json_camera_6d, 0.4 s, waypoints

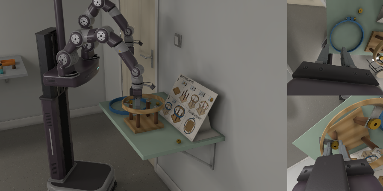R -33 69 2043, 1 93 37, -2 -37 93, 25. L -100 -224 2428, 0 93 36, 29 35 -89, 39. Base. Camera 972, -1 -93 -37
{"right": {"position": [-0.033, 0.069, 2.043], "rotation": [-1.000, 0.013, -0.014, -0.018, -0.375, 0.927], "gripper": 0.025}, "left": {"position": [-0.100, -0.224, 2.428], "rotation": [0.958, -0.101, 0.269, 0.287, 0.349, -0.892], "gripper": 0.039}, "base": [0.000, 0.000, 0.000]}

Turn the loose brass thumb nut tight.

{"right": {"position": [-0.033, 0.069, 2.043], "rotation": [-0.967, 0.098, -0.236, -0.256, -0.358, 0.898], "gripper": 0.040}, "left": {"position": [-0.100, -0.224, 2.428], "rotation": [0.958, -0.101, 0.269, 0.287, 0.350, -0.892], "gripper": 0.039}, "base": [0.000, 0.000, 0.000]}
